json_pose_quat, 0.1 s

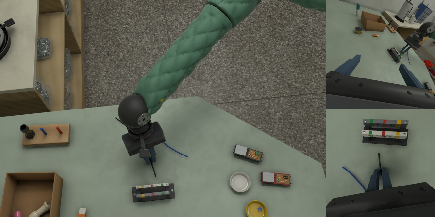R 831 -470 815, 0 36 -93, 100 -1 0, 10. L 878 -138 951, 39 -77 -50, -82 -54 20, 110. Camera 910 -134 1902, -15 -39 -91, -91 41 -2
{"right": {"position": [0.831, -0.470, 0.815], "rotation": [0.129, -0.698, -0.693, -0.129], "gripper": 0.010}, "left": {"position": [0.878, -0.138, 0.951], "rotation": [0.309, 0.785, -0.368, 0.391], "gripper": 0.110}}

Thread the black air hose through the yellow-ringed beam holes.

{"right": {"position": [0.830, -0.470, 0.815], "rotation": [0.126, -0.698, -0.693, -0.126], "gripper": 0.000}}
